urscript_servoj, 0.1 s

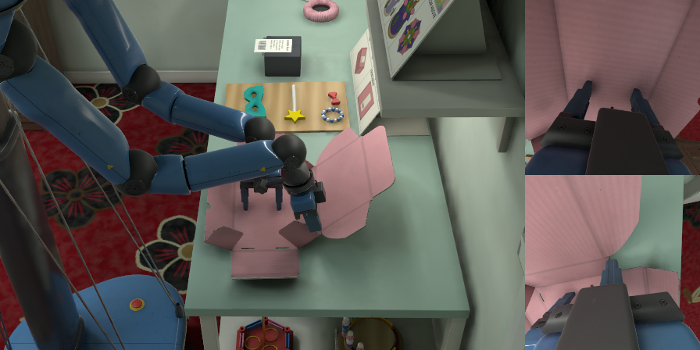R joints -10 24 74 -3 -83 11, 627 -129 86, 25 -1 -97, -1 -100 0, 0. L joints -25 19 70 0 -89 -65, 502 17 15, 0 0 -100, -100 1 0, 72. Torso joints 770. Base. Camera 580 -1298 1279, -4 75 -66, 100 3 -3
servoj([-0.1766, 0.4141, 1.2841, -0.0510, -1.4475, 0.1834]) # right
rq_move(255) # right
servoj([-0.4381, 0.3265, 1.2178, 0.0008, -1.5454, -1.1421]) # left
rq_move(60) # left
set_torso([0.770])
set_base([0.000, 0.000, 0.0000])

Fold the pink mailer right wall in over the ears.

servoj([-0.1858, 0.3322, 1.4254, -0.0474, -1.5068, 0.1857]) # right
servoj([-0.4369, 0.3285, 1.1877, 0.0003, -1.5173, -1.1391]) # left
rq_move(59) # left
set_base([0.000, 0.000, 0.0002])
